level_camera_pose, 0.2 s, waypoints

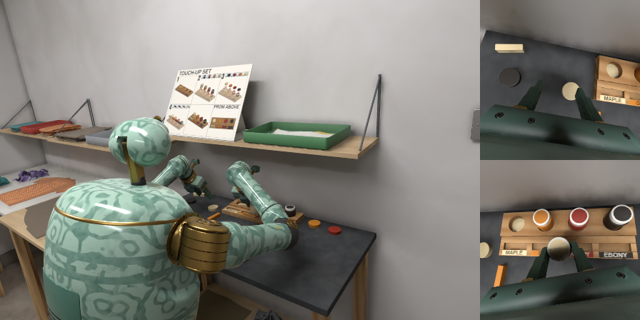R 12 539 1169, 23 83 51, 91 0 -42, 42. L -208 544 1329, 36 83 43, 77 0 -64, 63. Base. Camera 613, -2 28 96, 100 9 0
R503635542523583551591500458042 L448636582536583543577500436063 B500500500

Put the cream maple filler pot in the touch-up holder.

R496635549522583551592500460033 L440637588535583544578500437063
